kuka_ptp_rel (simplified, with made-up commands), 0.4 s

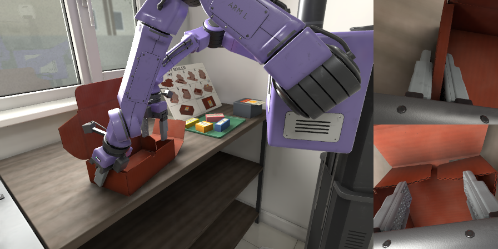R joints 114 7 57 85 -40 -77 5, 500 9 80, 1 0 -100, -99 16 -1, 70. L joints 136 -6 -2 111 -41 9 -150, 563 229 30, 51 -3 -86, -19 -98 -8, 15. Torso joints 717. Base. Camera 155 659 382, 30 -89 -35, -95 -31 -4

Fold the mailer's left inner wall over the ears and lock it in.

R: PTP_REL {A1 -0.09, A2 -0.06, A3 0.03, A4 -0.25, A5 0.11, A6 -0.14, A7 -0.11}
L: PTP_REL {A1 -1.03, A2 -1.49, A3 -0.78, A4 -0.45, A5 0.68, A6 0.85, A7 -0.01}
L: GRIP(12.4)
